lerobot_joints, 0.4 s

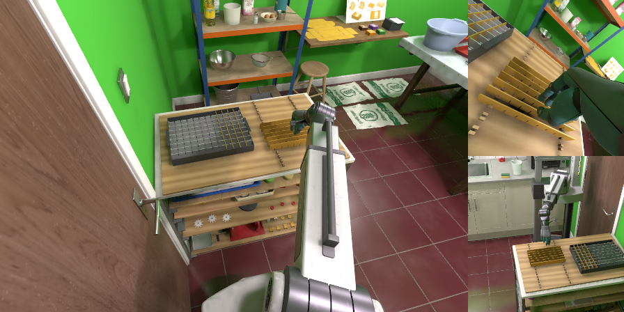R joints 24 88 90 18 -51 -28, 693 -227 985, 7 0 -100, 100 -5 7, 8, tips 15 36 122, 24 59 122, 6 59 123, -8 31 78, -18 32 70. Torso joints 698. Base. Head -10 50. Camera 29 157 1673, 63 -11 -77, -17 -99 0
{"j1.pos": 24.5, "j2.pos": 87.9, "j3.pos": 90.4, "j4.pos": 18.2, "j5.pos": -50.7, "j6.pos": -28.2, "grip.pos": 8, "thumb_x.pos": 14.7, "thumb_y.pos": 36.3, "thumb_z.pos": 122.5, "index_x.pos": 24.1, "index_y.pos": 59.0, "index_z.pos": 122.2, "middle_x.pos": 5.9, "middle_y.pos": 58.8, "middle_z.pos": 123.2, "ring_x.pos": -8.5, "ring_y.pos": 31.2, "ring_z.pos": 78.1, "little_x.pos": -17.9, "little_y.pos": 32.3, "little_z.pos": 70.2, "t1.pos": 698.0, "forward.pos": 0.0, "left.pos": 0.0, "turn_left.pos": 0.0, "pan.pos": -9.8, "tilt.pos": 50.3}

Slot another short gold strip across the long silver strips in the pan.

{"j1.pos": 28.4, "j2.pos": 85.4, "j3.pos": 101.6, "j4.pos": 26.3, "j5.pos": -52.2, "j6.pos": -42.4, "grip.pos": 9, "thumb_x.pos": 14.8, "thumb_y.pos": 35.6, "thumb_z.pos": 122.5, "index_x.pos": 24.1, "index_y.pos": 59.2, "index_z.pos": 122.0, "middle_x.pos": 5.9, "middle_y.pos": 58.7, "middle_z.pos": 123.2, "ring_x.pos": -9.0, "ring_y.pos": 30.9, "ring_z.pos": 77.0, "little_x.pos": -18.2, "little_y.pos": 32.5, "little_z.pos": 70.1, "t1.pos": 698.1, "forward.pos": 0.0, "left.pos": 0.1, "turn_left.pos": 0.0, "pan.pos": -9.7, "tilt.pos": 50.3}
